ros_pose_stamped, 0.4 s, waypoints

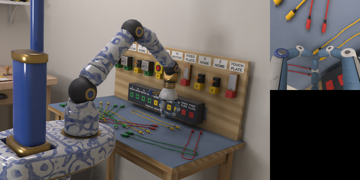R 574 10 71, -1 0 -100, 97 26 -1, 17, tips 0 -17 133, 14 8 132, -14 8 132. Base. Camera -678 -1105 582, 66 72 -23, 75 -66 7
pose: {position: {x: 0.5744, y: 0.0096, z: 0.0713}, orientation: {x: -0.608, y: -0.794, z: 0.003, w: 0.002}}
gripper: {position: 0.0169}
thumb: {thumb_x: 0.0000, thumb_y: -0.0166, thumb_z: 0.1328}
index: {index_x: 0.0140, index_y: 0.0083, index_z: 0.1325}
middle: {middle_x: -0.0143, middle_y: 0.0080, middle_z: 0.1322}
base: {forward: 0.0000, left: 0.0000, turn_left: 0.000}

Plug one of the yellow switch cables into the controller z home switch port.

pose: {position: {x: 0.6057, y: 0.0095, z: 0.0832}, orientation: {x: -0.607, y: -0.794, z: -0.010, w: -0.014}}
gripper: {position: 0.0170}
thumb: {thumb_x: 0.0000, thumb_y: -0.0170, thumb_z: 0.1320}
index: {index_x: 0.0143, index_y: 0.0081, index_z: 0.1321}
middle: {middle_x: -0.0145, middle_y: 0.0081, middle_z: 0.1323}
base: {forward: -0.0001, left: -0.0001, turn_left: 0.000}
